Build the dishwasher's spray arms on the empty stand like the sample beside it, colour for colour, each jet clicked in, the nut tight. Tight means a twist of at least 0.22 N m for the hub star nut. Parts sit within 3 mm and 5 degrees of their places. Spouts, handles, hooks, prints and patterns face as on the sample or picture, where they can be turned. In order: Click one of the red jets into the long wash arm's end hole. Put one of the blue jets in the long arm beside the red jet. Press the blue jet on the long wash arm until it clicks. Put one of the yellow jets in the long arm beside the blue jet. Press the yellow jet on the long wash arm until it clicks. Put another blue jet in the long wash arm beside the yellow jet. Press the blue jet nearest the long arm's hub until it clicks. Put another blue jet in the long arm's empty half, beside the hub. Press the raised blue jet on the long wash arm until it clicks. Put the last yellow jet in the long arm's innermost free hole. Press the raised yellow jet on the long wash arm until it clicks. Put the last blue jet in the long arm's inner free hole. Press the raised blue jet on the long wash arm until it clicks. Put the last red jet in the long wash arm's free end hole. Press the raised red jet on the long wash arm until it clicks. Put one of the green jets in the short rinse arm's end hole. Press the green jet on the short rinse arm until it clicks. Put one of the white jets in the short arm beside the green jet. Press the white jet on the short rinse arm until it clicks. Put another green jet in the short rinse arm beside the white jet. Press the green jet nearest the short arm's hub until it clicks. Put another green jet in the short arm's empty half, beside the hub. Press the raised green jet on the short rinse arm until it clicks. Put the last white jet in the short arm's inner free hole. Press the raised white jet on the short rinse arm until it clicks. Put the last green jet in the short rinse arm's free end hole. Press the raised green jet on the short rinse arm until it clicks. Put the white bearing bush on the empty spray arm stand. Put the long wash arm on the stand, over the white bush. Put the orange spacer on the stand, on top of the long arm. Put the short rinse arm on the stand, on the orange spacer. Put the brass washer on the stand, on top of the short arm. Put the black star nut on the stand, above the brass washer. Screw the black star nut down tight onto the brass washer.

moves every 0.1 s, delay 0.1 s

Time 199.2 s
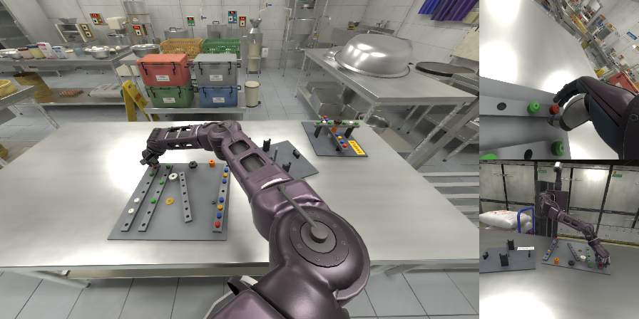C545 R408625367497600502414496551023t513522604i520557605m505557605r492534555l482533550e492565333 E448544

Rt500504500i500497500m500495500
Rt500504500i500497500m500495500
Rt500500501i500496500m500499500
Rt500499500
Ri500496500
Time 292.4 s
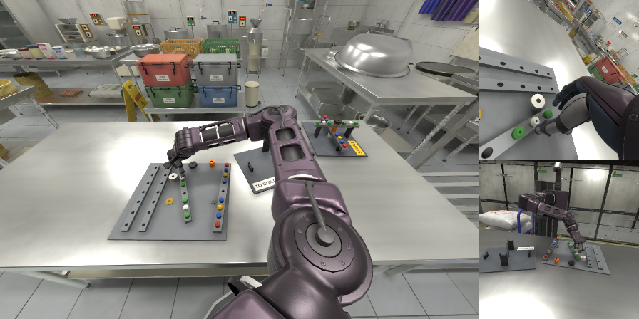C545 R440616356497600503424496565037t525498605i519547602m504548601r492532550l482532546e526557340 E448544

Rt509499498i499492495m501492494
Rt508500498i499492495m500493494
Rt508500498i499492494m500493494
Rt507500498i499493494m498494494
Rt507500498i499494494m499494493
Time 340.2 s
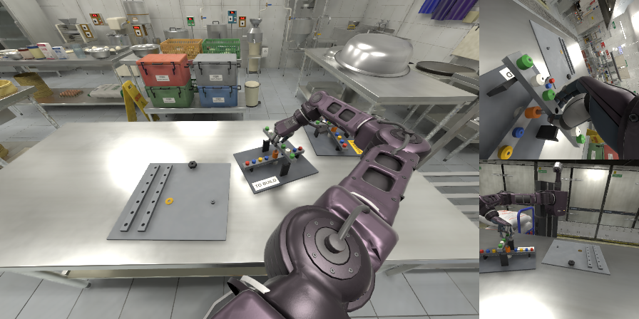C545 R538602377485595529407496462018t513523605i520553606m506553605r491536547l482535543e580557312 E448544

R497505498502500501500
R497506498
R498506499
R499506499
R499505499
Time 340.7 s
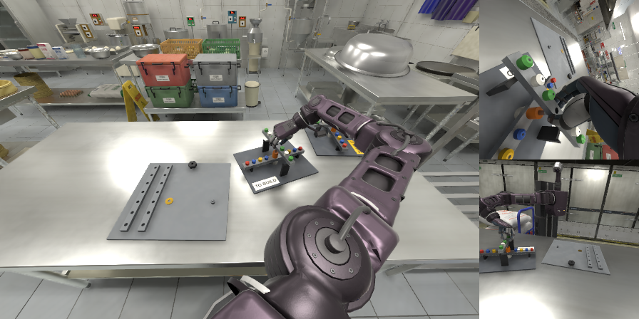C545 R537604377484594530408496462018t513523605i520553606m506553605r491536547l482535543e580558311 E448544

R499503499
hold
R499499499
hold
R499500499
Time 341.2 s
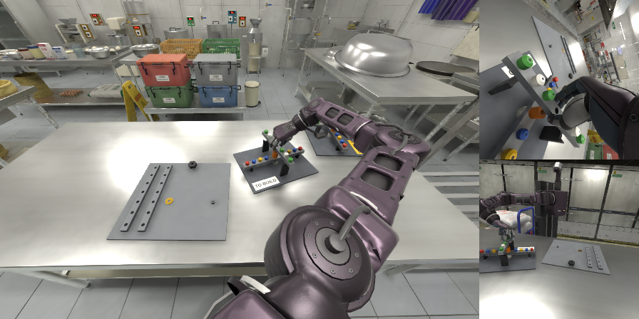C545 R537606377484594530408496462018t513522605i520553606m506553605r491536547l482535543e580558312 E448544

R499505499
R499510499501500500500
R499512499
R499510499
R499505499
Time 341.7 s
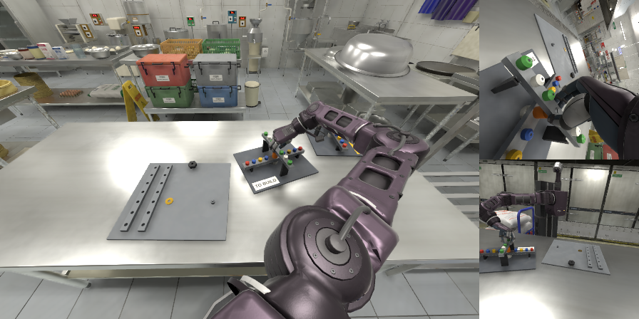C545 R538610377484594531408496462018t513522605i520553606m506553605r491536547l482535543e580558312 E448544

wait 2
Rt501507498i500497499m500496498
Rt501500500i500499500m500499500
Rt500498500i500502500m500502500
Rt500496500i500504500m500505500
Rt500491500i500513500m500512500r500500501l500500501
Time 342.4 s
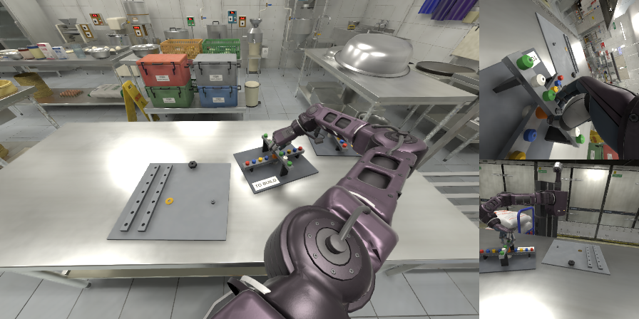C545 R538611377483594531408496462021t513520605i520554606m506554605r491536547l482535543e580558312 E448544

Rt500491500r501497503l500498504
Rt500496500i500507500m500507500r500499505l500499503
Ri500501499r500499503l501498504
Rm499500500r500500502l500500502
Rr500500502
Rl500500501
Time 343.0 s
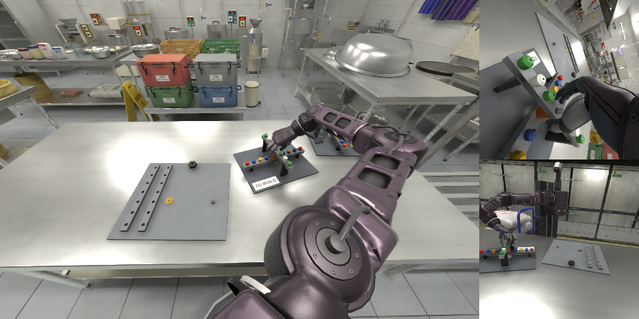C545 R538611377483594531408496462039t513513605i520564605m505565605r492534552l482534547e580558312 E448544

Rt500501500r500500502l500500501
R499496499r500500502
R498489499l501500501
R496481498499499500500r500500502
R491473496498498499500
R480474491498498498500l500499501
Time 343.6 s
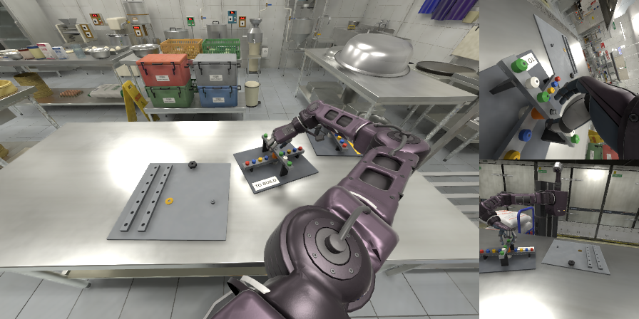C545 R537607377483594530408496462038t513514605i520564605m505565605r492534555l482534549e580558312 E448544

R465481484497497498500
R454489479496496497500
R450495477496496497500
R449498476496496498500
R449500476496496498500
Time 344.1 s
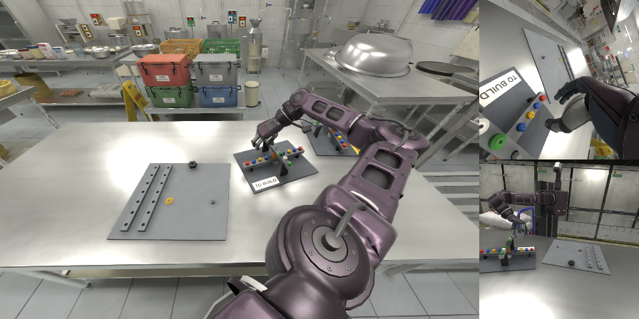C545 R519599369487596524410498457038t513514605i520564605m505565605r492534556l482533550e579555314 E448544

R449500477497496498500
R449500476497496498500
R449499476496496498500
R449500476496496497500
R450503477496496497500
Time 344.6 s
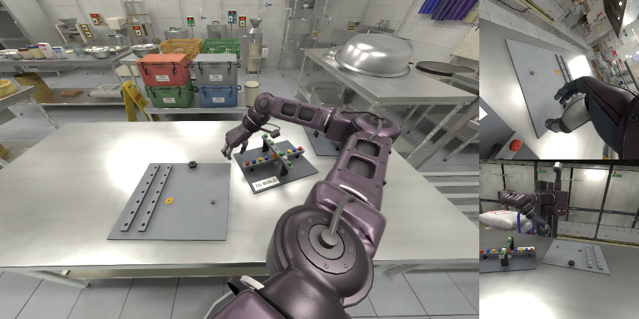C545 R493599356489598517413499450038t513514605i520564605m505565605r492534556l482533550e569554323 E448544

R451507477496496498500
R452512477496497498500
R453518477497497498500
R454523478497496498500
R456525479497496498500e457501515
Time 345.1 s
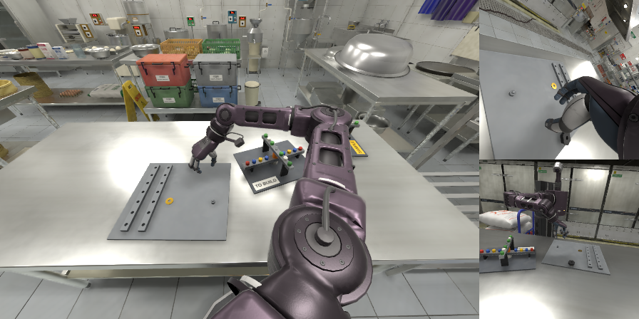C545 R467604343494599510417500445038t513514605i520564605m505565605r492534556l482533550e551555334 E448544

R456526479496496498500e453501513
R456525480497496498500
R458524480497497498500
R462522481497497498500
R469518484498497498500
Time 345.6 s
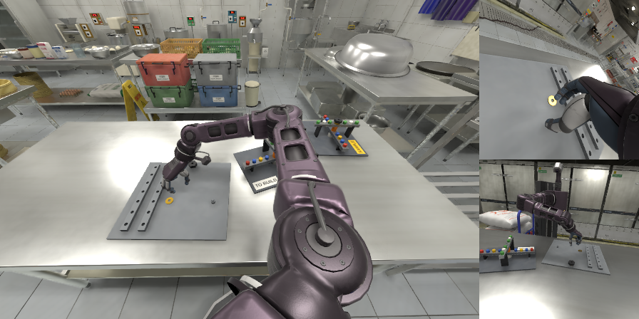C545 R445617332498600503421500439038t513514605i520564605m505565605r492534556l482533550e526558339 E448544

R480512490
R490506494499500500500
R496502497
hold
hold
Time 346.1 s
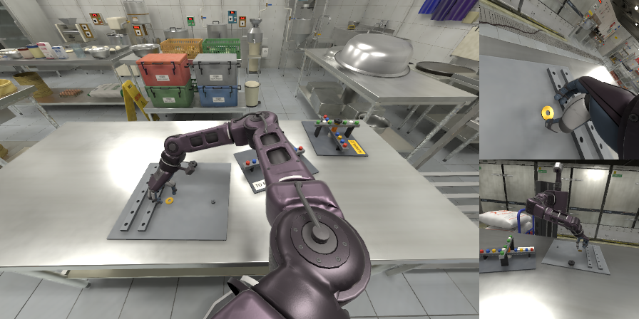C545 R435623328500600500422500437038t513514605i520564605m505565605r492534556l482533550e515562339 E448544

hold
R501499499
hold
Rt499497500i499504501m500496498
Rt499490501i497512502m499483489
Rt499482500i495519500m499476476
Rt500479499i495519498m500477465
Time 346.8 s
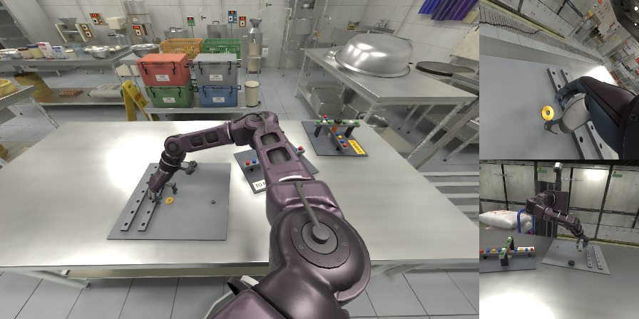C545 R435623328500600500422500437042t512508605i518573607m504554599r492534556l482533550e515562339 E448544

Rt500484498i495513497m501488470
Ri498506498m501496484
Ri498502499m501499493
Rm500500496
Rm500500497
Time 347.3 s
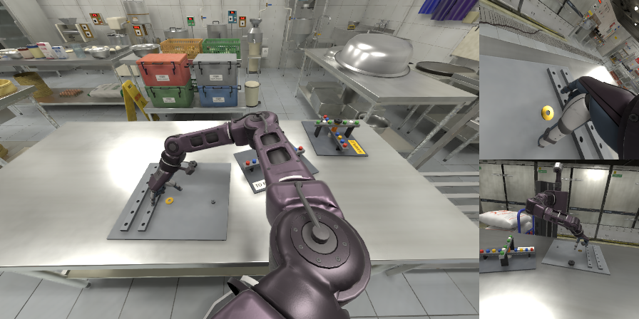C545 R435623328500600500422500437060t512490603i513589604m505536564r492534556l482533550e515562339 E448544

hold
hold
R500502499t501507501i500492500
R500504499t501513497i500484491
R500506498t500516490i500484489
R500506498t500513487i501488488
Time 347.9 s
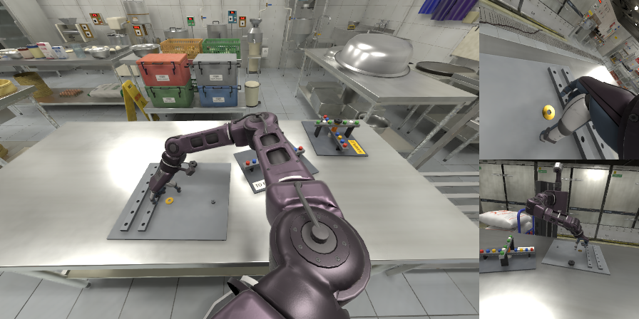C545 R435625328500600500422500437044t513499603i512575600m505536562r492534556l482533550e515562339 E448544

R500505499t500510490i501492494
R500505499t500504495i500497498
R500506499t500504498i500497500
R500506499i500499500
R500505499t500505499i500496499m500500499r500500499
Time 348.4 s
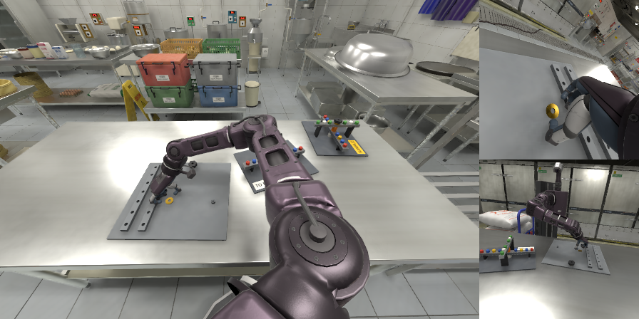C545 R435628328500600500422500437027t513511591i513566592m505536562r492534556l482533550e514564339 E448544

R500505499t500502500i500499500m500501500r500500499
R500506499t500502499i500497499m500500499
R500506499t501500500i500501500m500500501r500500501
R500505499r500500501
R500505499
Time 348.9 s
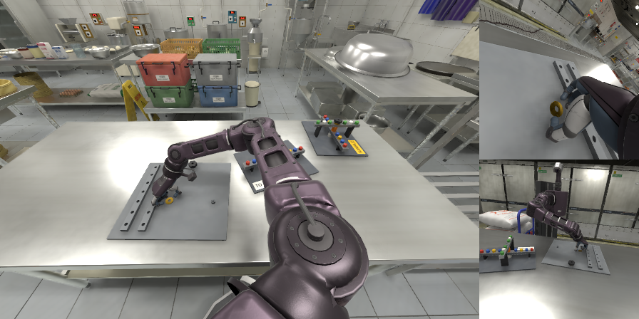C545 R435631328500600500422500437023t513515590i514563591m505537562r492534555l482533550e514566339 E448544

Rt500499500
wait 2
Rt500504501i500496501
hold
Rt500504500
Rt500503500i500495500
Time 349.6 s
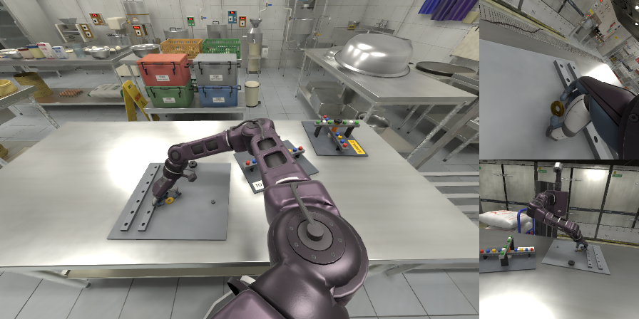C544 R435632328500600500422500437019t514517591i514561591m505537563r492534556l482533550e514566339 E448544

hold
Rt501503500i501495500
Ri501496501
Rt501503500i501496501
Rt500500499i500499500m500500499r500500499
